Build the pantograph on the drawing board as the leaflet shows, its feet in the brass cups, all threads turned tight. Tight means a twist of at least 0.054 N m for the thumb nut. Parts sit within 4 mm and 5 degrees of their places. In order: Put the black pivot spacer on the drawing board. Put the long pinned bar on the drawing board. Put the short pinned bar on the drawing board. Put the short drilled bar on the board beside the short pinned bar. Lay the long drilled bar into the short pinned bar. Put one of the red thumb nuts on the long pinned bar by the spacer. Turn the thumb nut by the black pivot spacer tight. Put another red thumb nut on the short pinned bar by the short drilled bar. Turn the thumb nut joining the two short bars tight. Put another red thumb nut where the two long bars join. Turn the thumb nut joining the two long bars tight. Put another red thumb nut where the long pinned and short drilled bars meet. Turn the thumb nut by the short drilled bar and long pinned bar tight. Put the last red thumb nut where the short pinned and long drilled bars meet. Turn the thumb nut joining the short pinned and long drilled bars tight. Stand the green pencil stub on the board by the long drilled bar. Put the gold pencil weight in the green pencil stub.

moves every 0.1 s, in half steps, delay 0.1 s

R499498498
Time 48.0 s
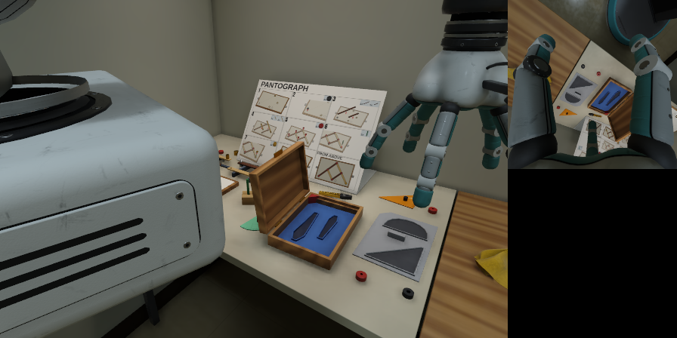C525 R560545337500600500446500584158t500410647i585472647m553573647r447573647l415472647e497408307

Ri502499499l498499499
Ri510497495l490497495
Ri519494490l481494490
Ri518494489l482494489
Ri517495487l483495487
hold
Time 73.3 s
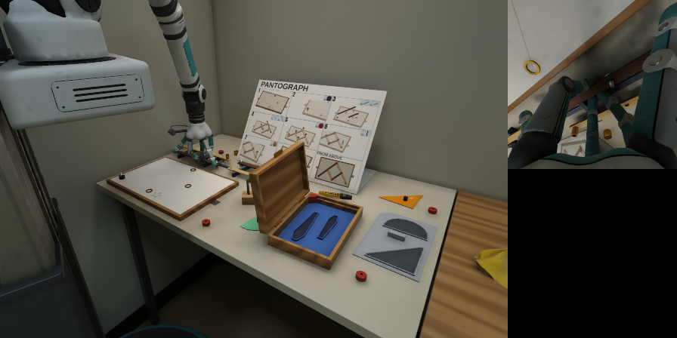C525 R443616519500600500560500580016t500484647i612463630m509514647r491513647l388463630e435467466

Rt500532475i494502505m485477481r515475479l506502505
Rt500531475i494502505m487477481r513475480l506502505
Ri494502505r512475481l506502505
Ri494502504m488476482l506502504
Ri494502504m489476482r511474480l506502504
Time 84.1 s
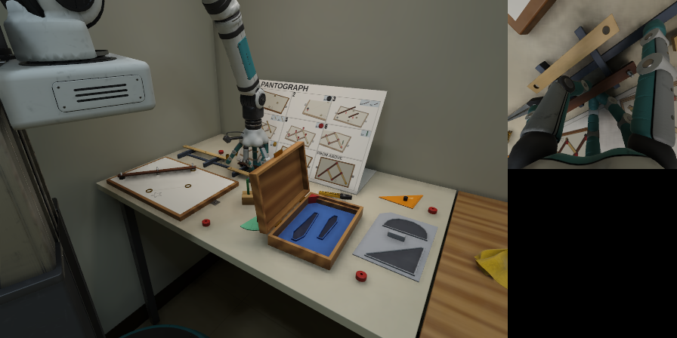C525 R497617497500600500560500580012t500485646i599467640m506512646r494513645l400467639e468467453

R496468495i498501501m489473480l507502504
R483450490500496500500
R464438482500490500500r510474481l504502502
R440450470500484500500i498501501m490473480
R420472460500478500500
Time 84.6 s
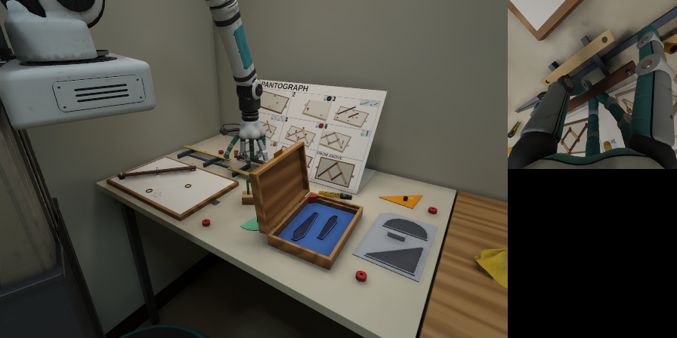C525 R493607496500600500557500582012t500485646i595469643m506512646r494512645l408470644e466456451

R407490452500470500500
R403496450500464500500i497501501m491472480r509474481l502500501
R402498448498462501500
R402498448498462501500
R402498448501462502500i498500501m491472480r508474481
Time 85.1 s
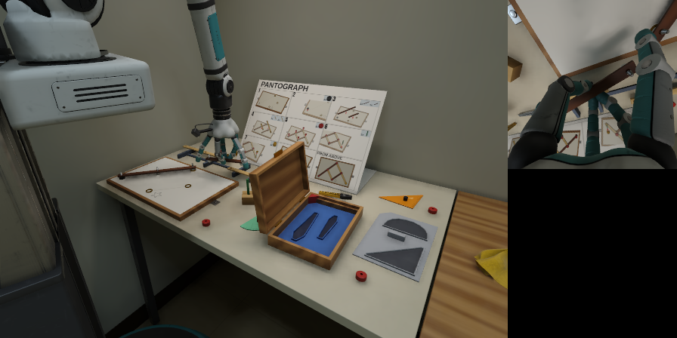C525 R469604484500600500532500595012t500485646i591471644m507512646r494512645l411471645e454445452

R401498451501460502500
R401498451500462500500
R401498451500462500500t500533474m492472480r507474482
R404498451500466500500
R411500451498472501500
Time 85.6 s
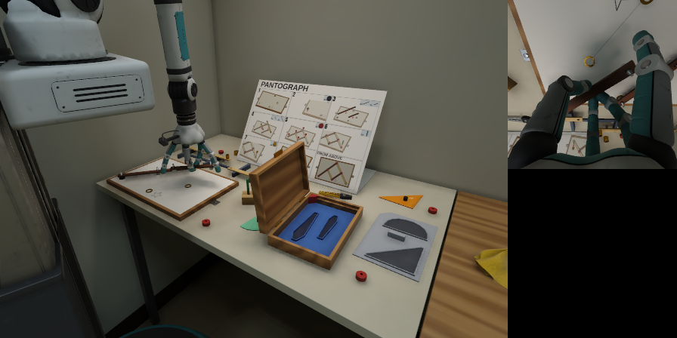C525 R443604471500600501496499600012t500485646i590471645m507512646r493512645l411471645e439440454

R429510461498480501500
R450520473500486500500m493472481r506474483
R472522483500492500500
R490520493
R498514497m494472481r505474483
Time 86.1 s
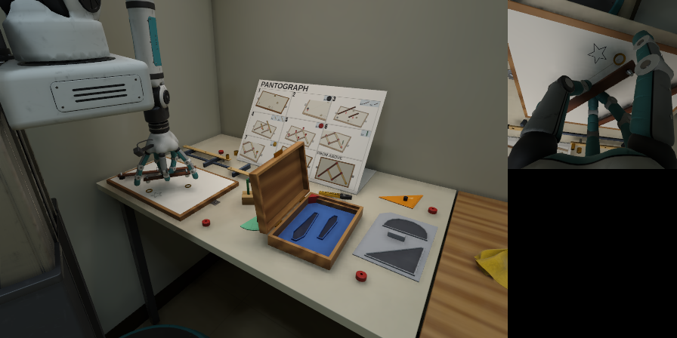C525 R426607462500600500479500598012t500485646i589471645m507512646r493512645l411471646e426443458

R499508498
hold
R500500497m495472481r504474483
R500500497
hold
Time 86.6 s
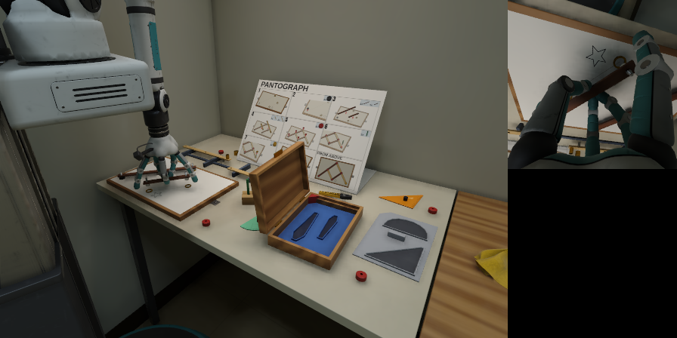C525 R426610462500600500479500598012t500485646i589471645m507512646r493512645l411471646e426445459

Rt500533473r503474484
hold
hold
Rm496472482r503474484
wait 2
R502500496501498502500
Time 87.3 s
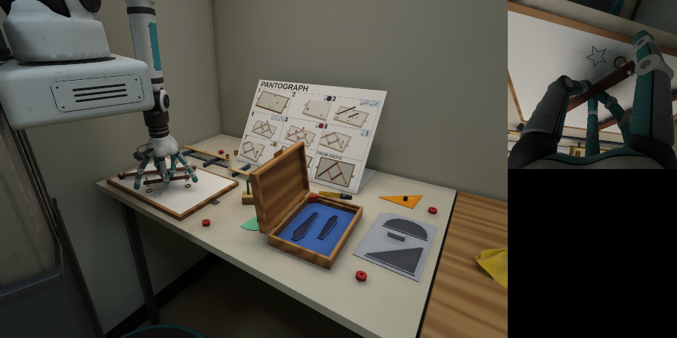C525 R426610462500600500479500598012t500484646i589471645m507511646r493512645l411471646e426445459

R501502494m497472483r502474485
R501506494500498500500
R502510496
R500512497
R499514498m498471482r501474484
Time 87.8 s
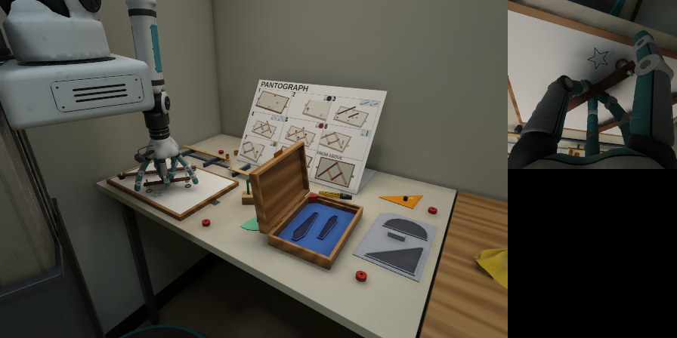C525 R426611461500600500477500597013t500485646i589471645m507511646r492512645l411471646e426447460

R499512498
R500510497
R500506497
Rt500534472m499471482r500474485
R500500497
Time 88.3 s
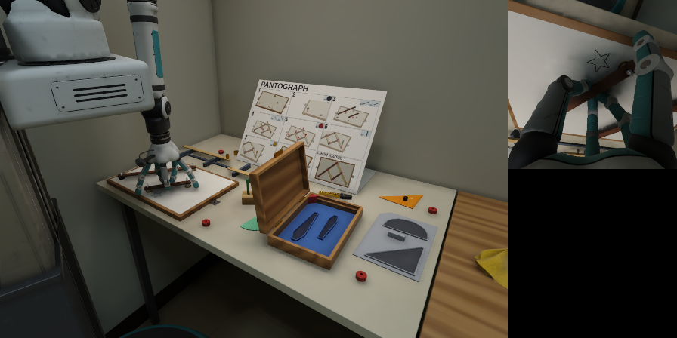C525 R426615461500600500477500597012t500484646i589471645m508511646r492511645l411471646e426450462

hold
hold
hold
Rt500519488m499484492r501487493
Rt500501500m500499500r500499500
Rt500499500m501500500r499500500
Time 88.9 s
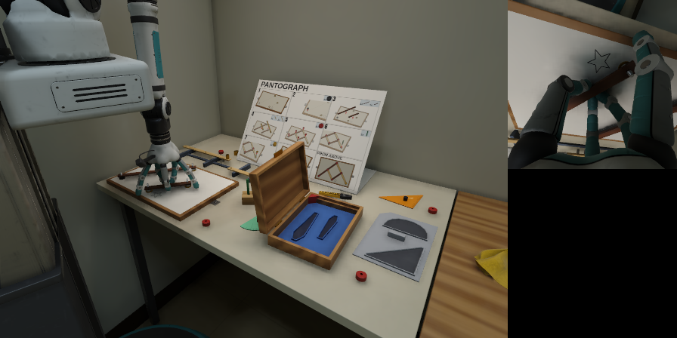C525 R426615461500600500477500597013t500484646i589471645m508511646r492512645l411471646e427450462

Rm501500500r499500500
Rt500500499m501500500r499500500
Rt500500499m501501499r499501499
Rt500496499i502500499m504504499r496504499l498500499
Rt500495499i512496493m506506500r494506500l487496493
Rt500496500i513496492r495505501l482494489
